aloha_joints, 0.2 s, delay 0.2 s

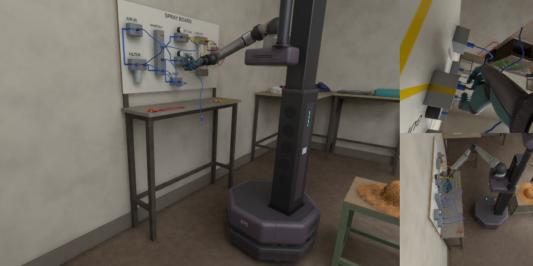R joints 40 85 60 82 22 51 80, 607 195 1059, 23 88 42, -24 47 -85, 14, tips 17 26 107, 17 67 107, 6 44 73, -10 41 62, -22 40 56. Torso joints 796. Base. Camera -651 1197 996, 71 -66 -25, -68 -74 2
[0.698, 1.476, 1.041, 1.423, 0.388, 0.887, 1.390, 0.15, 0.017, 0.026, 0.107, 0.017, 0.067, 0.107, 0.006, 0.044, 0.073, -0.010, 0.041, 0.062, -0.022, 0.040, 0.056, 0.796, 0.000, 0.000, 0.000]

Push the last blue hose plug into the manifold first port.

[0.745, 1.482, 1.020, 1.442, 0.374, 0.917, 1.364, 0.14, 0.017, 0.027, 0.106, 0.018, 0.067, 0.107, 0.006, 0.043, 0.074, -0.010, 0.041, 0.065, -0.022, 0.040, 0.058, 0.796, 0.000, 0.000, 0.001]
